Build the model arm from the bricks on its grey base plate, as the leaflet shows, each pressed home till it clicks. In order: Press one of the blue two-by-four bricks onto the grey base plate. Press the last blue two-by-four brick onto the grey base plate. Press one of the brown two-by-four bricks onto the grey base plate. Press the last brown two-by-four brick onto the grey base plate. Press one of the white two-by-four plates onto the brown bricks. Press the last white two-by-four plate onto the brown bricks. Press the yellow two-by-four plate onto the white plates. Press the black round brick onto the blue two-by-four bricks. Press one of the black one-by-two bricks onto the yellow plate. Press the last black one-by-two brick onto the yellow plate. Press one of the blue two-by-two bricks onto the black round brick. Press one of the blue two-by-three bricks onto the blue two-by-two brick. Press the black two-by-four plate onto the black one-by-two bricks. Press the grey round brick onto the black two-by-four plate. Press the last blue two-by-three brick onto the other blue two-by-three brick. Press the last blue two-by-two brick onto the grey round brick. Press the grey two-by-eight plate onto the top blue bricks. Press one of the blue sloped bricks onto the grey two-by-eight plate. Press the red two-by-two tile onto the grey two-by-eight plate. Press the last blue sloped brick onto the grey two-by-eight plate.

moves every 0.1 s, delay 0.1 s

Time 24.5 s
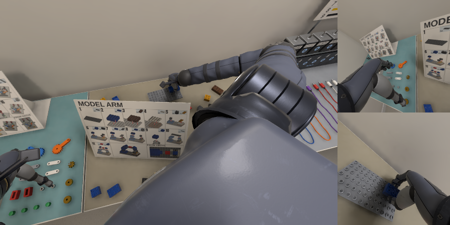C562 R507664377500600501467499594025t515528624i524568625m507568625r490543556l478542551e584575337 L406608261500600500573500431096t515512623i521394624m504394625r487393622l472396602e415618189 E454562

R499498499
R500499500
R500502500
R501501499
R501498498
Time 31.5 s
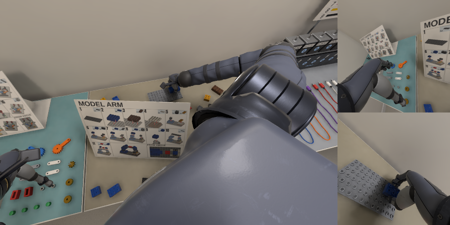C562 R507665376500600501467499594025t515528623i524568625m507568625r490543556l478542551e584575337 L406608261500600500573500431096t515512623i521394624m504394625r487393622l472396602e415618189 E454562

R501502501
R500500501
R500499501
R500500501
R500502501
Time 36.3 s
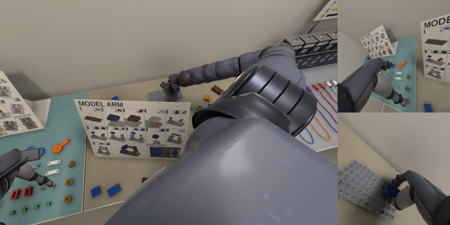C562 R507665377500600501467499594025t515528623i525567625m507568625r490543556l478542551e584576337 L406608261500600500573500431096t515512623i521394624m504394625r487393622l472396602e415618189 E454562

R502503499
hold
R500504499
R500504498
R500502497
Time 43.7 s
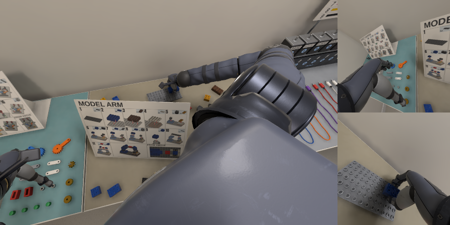C562 R506665376500600501468499595025t514528623i524567625m507568625r490543556l478542551e583577337 L406608261500600500573500431096t515512623i521394624m504394625r487393622l472396602e415618189 E454562

R501503500
R501502501
R501501502
hold
R501500503
R502501503
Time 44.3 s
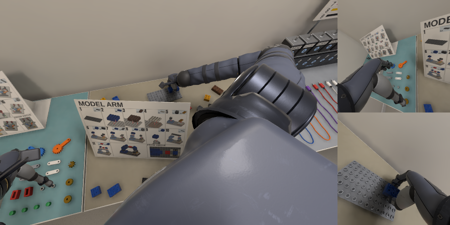C562 R506665377500600501467499595025t515528623i524567625m507568625r490543556l478542551e583577337 L406608261500600500573500431096t515512623i521394624m504394625r487393622l472396602e415618189 E454562

hold
R501503501
R501503500
R501503499
hold
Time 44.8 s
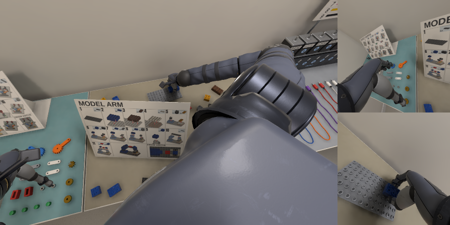C562 R506665378500600501468499595025t515528623i524568625m507568625r490543556l478542551e583577337 L406608261500600500573500431096t515512623i521394624m504394625r487393622l472396602e415618189 E454562

R501502501t507540481i497480493m498480491
R502502500
R502501500
R502500500
R502501501
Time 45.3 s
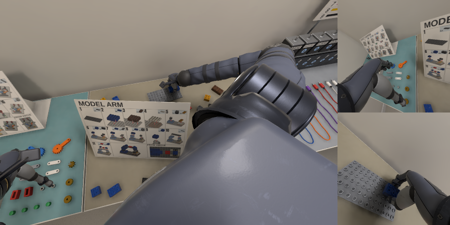C562 R507665377500600501467499595025t515528624i524568625m506568625r490543556l478542551e584577337 L406609261500600500573500431096t515512623i521394624m504394625r487393622l472396602e415618189 E454562

R502502501
R501503501
R500504500
hold
R500503501
R502502501
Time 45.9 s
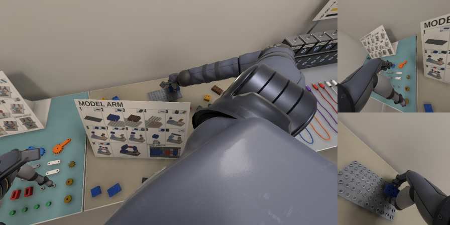C562 R507665378500600501468499595025t515528624i524568625m505568625r490543556l478542551e583577337 L406608261500600500573500431096t515512623i521394624m504394625r487393622l472396602e415618189 E454562

R501502500
R501501500
R502500500
R502501499
R501500498
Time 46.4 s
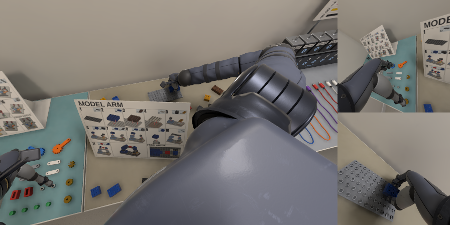C562 R507665378500600501468499595025t515528624i524568625m505568625r490543556l478542551e584576337 L406608261500600500573500431096t515512623i521394624m504394625r487393622l472396602e415618189 E454562

hold
R500501499t505540481
R500502500
R500503500
hold
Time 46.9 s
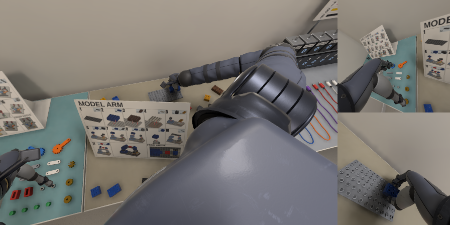C562 R508665377500600501468499595025t515527624i524568625m505567625r490543556l478542551e584576337 L406608261500600500573500431096t515512623i521394624m504394625r487393622l472396602e415618189 E454562

R499504500
R500503500
R501502499
hold
R501500499
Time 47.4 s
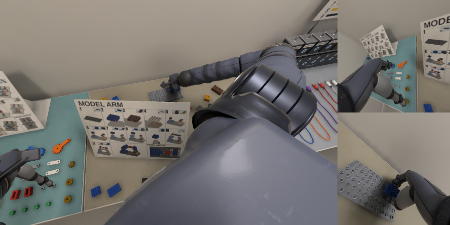C562 R508665377500600501468499595025t515528624i524568625m505568625r490543556l478542551e584576337 L406609261500600500573500431096t515512623i521394624m504394625r487393622l472396602e415618189 E454562

R501500497
R501501498
R500500498t504540482m500481492
hold
R499501499
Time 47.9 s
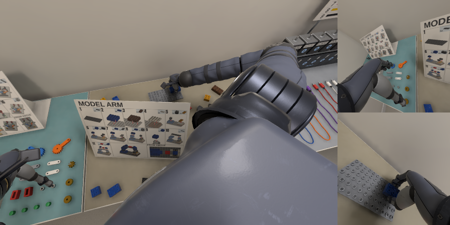C562 R508665376500600501468499595025t515528624i524568625m506568625r490543556l478542551e584576337 L406608261500600500573500431096t515512623i521394624m504394625r487393622l472396602e415618189 E454562

R499503500
hold
R500504500
R499503501
R498502500
R498502499
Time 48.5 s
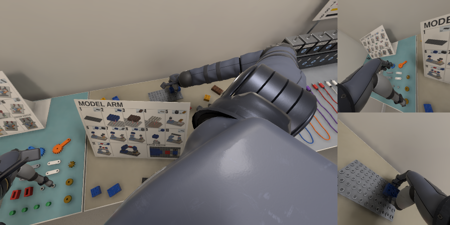C562 R508665376500600501468499595025t514527624i524568625m506568625r490543556l478542551e584576337 L406608261500600500573500431096t515512623i521394624m504394625r487393622l472396602e415618189 E454562

R499501499
R498500498
hold
R498500499
R498499499
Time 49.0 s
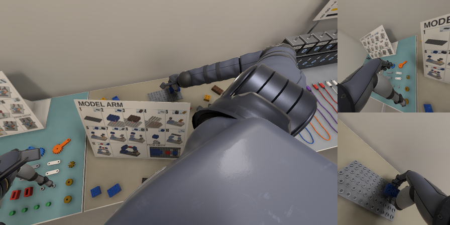C562 R507665375500600501468499595025t514528624i524568625m506568625r490543556l478542551e584576337 L406608261500600500573500431096t515512623i521394624m504394625r487393622l472396602e415618189 E454562

R498501500
R499502500
R500503500
R501504500
R502504500
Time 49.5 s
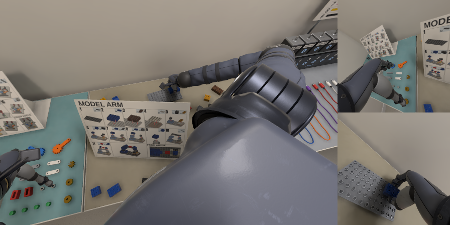C562 R507665376500600501468499595025t514528624i524568625m506568625r490543556l478542551e584577337 L406608261500600500573500431096t515512623i521394624m504394625r487393622l472396602e415618189 E454562

R502503501
R502502501
hold
R501501500
R501501501
R500501502
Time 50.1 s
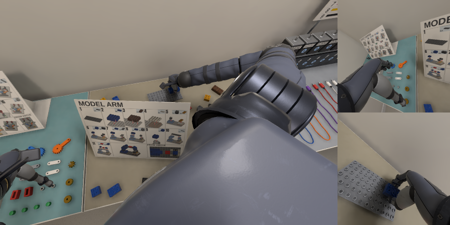C562 R507665376500600501468499595025t514528624i524568625m506568625r490543556l478542551e584577337 L406608261500600500573500431096t515512623i521394624m504394625r487393622l472396602e415618189 E454562

hold
hold
R500505501
R501509500
R502514500
R502519500500499499500
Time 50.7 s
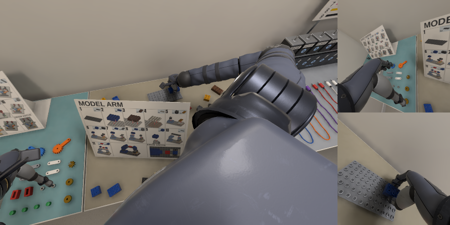C562 R507665376500600501468499595025t514528624i524567625m506568625r490543556l478542551e584577337 L406608261500600500573500431096t515512623i521394624m504394625r487393622l472396602e415618190 E454562

R503522500
R503525500
hold
hold
hold
